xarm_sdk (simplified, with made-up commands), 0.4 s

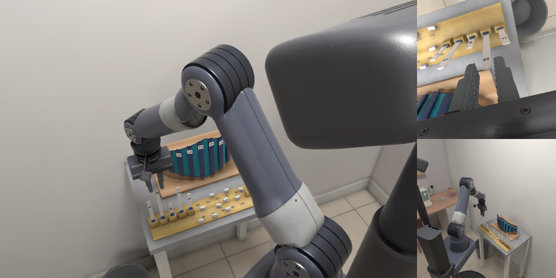R 527 31 184, 0 0 -100, 42 91 0, 21. Base. Camera -66 370 976, 53 -50 -68, -71 -70 -4
arm.set_servo_cartesian([527.1, 31.4, 183.9, -179.9, 0.0, 155.2])
arm.set_gripper_position(162)
base.move(0.0, 0.0, 0.0)

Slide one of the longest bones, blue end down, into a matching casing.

arm.set_servo_cartesian([527.4, 31.8, 186.2, -179.9, 0.0, 155.2])
arm.set_gripper_position(0)
